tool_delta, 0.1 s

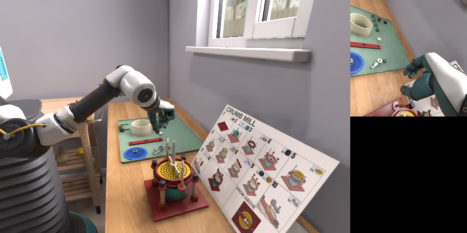R -53 284 626, 8 98 16, 41 -18 89, 24, tips 15 27 125, 24 66 126, 6 66 126, -10 41 66, -22 39 60. Base. Camera 490, 0 36 93, 100 -1 0

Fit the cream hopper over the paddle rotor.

R539534515497503490500i500500500m500501500r500500500l501500499 B500500500
